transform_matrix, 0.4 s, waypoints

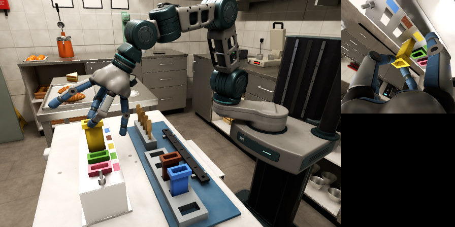R 695 -118 1054, 57 -7 -82, 16 99 2, 26, tips 0 -22 156, 97 0 156, 0 22 157, -99 0 156. Base. Camera 776 420 1297, -48 -77 -41, -85 53 0
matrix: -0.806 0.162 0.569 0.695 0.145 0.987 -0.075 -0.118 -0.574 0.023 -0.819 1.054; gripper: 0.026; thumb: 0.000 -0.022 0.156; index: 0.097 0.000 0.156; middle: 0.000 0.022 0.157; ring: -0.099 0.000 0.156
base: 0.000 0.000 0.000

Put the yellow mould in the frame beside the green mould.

matrix: -0.806 0.161 0.570 0.694 0.145 0.987 -0.074 -0.118 -0.574 0.023 -0.818 1.005; gripper: 0.011; thumb: 0.000 -0.014 0.153; middle: 0.000 0.009 0.150
